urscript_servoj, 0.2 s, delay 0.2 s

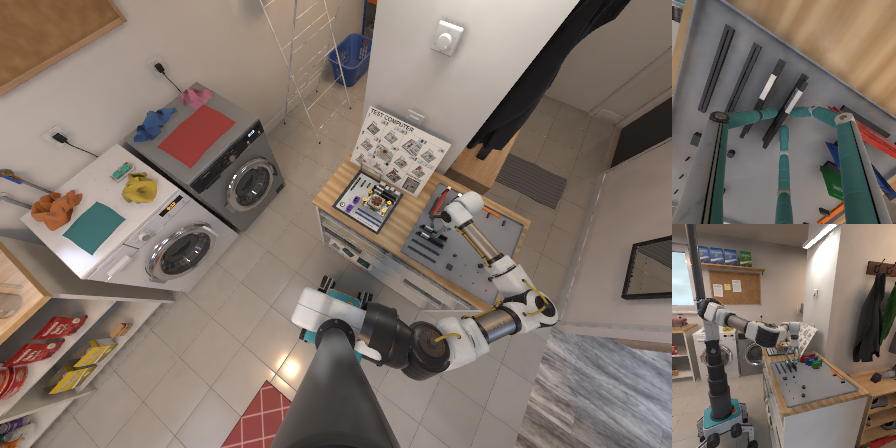R joints 66 57 -77 108 74 -87 62, 546 -300 39, 0 0 -100, 98 -20 0, 25, tips 0 -18 199, 16 10 200, -16 10 199. Torso joints 426. Base. Camera 36 11 1065, 33 14 -93, 37 -93 -1
servoj([1.1449, 0.9875, -1.3435, 1.8907, 1.2939, -1.5148, 1.0864])
rq_move(219)
set_thumb([0.000, -0.018, 0.199])
set_index([0.016, 0.010, 0.200])
set_middle([-0.016, 0.010, 0.199])
set_torso([0.426])
set_base([0.000, 0.000, 0.0000])

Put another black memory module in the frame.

servoj([1.1444, 0.9890, -1.3450, 1.8906, 1.2926, -1.5101, 1.0855])
rq_move(232)
set_thumb([0.000, -0.014, 0.199])
set_index([0.012, 0.007, 0.200])
set_middle([-0.013, 0.008, 0.199])
set_base([0.000, 0.000, 0.0001])
